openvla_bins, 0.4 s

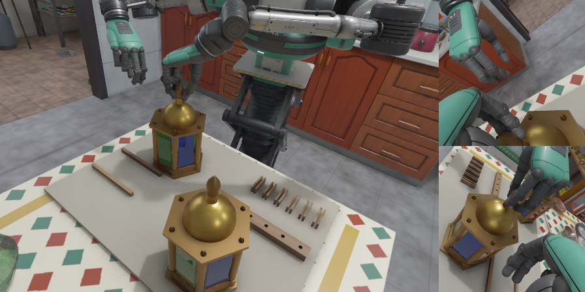R -230 -188 706, -14 82 56, 59 52 -62, 30, tips 15 24 124, 24 69 125, 7 69 125, -10 41 65, -21 39 59. L -96 -127 640, -19 82 54, 89 38 -25, 9, tips 14 -34 124, 24 -57 125, 6 -59 125, -10 -42 57, -22 -41 52. Base. Camera 515, 10 -80 -60

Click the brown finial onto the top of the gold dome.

128 128 128 128 128 128 80 128 128 128 128 128 128 128 128 128 128 128 128 128 128 128 129 123 124 128 128 128 0 128 129 128 128 127 129 128 127 129 128 127 127 128 128 128 128 128 128
